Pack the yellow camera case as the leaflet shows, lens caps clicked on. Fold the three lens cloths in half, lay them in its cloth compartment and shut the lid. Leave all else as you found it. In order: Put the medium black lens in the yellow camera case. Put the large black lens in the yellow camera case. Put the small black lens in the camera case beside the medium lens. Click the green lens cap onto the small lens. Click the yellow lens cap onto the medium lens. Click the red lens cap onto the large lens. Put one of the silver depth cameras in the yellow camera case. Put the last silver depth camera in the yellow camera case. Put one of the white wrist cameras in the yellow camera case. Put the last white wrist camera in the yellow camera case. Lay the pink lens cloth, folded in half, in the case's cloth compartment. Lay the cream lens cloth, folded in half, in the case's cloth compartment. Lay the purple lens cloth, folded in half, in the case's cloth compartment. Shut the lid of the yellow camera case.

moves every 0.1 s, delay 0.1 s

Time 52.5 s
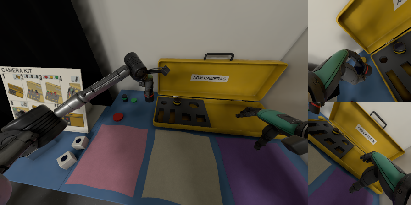C543 R583584300497598520497479598096t515488623i521606624m504606625r487607622l472604602e591595202 L491582358500600501487501401043t515481624i524424625m507423625r490458556l478458551e417558290 E508530

L541490496e533492513
L545494495e535493511
L547496495e538494509
L548499495e541495507
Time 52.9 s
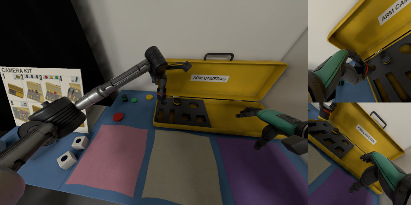C543 R583584300497598520497479598096t515488623i521606624m504606625r487607622l472604602e591595202 L509579356499600500487500401043t515481624i524424625m507423625r490457556l478458550e431555295 E508530

L548499496e542494505
L549498495e543493502
L549498495e543492499
L546499495e542491497
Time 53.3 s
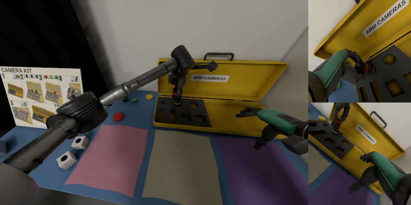C543 R583584300497598520497480598096t515488623i521606624m504606625r487607622l472604602e591595202 L529579355499600500487500401043t515481624i524424625m507423625r490457556l478458550e449553298 E508530

L543501496e538490495
L536504497e532486496
L528506498501500500500e524485496
L520509500e516488497
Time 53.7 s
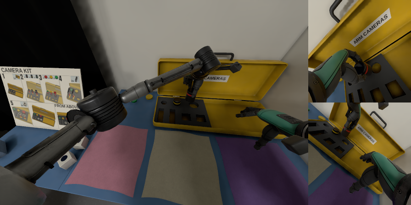C543 R583584300497598520497479598096t515488623i521606624m504606625r487607622l472604602e591595202 L546580354499600500487500401043t515481624i524424625m507423625r490457556l478458550e465548296 E508530

L514510501e511491498
L509511501e507494499
L506510500e504496499
L503509500e501498499
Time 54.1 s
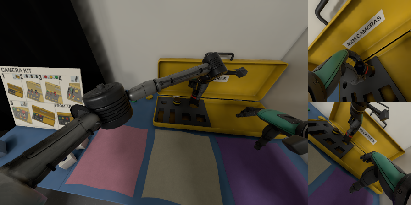C543 R583584300497598520497479598096t515488623i521606624m504606625r487607622l472604602e591595202 L552585354499600500487500401043t515481624i524424625m507423625r490457556l478458550e471544295 E508530

L501508500e499499500
L499506500e499499500
L499503500e499500500
Le499499500
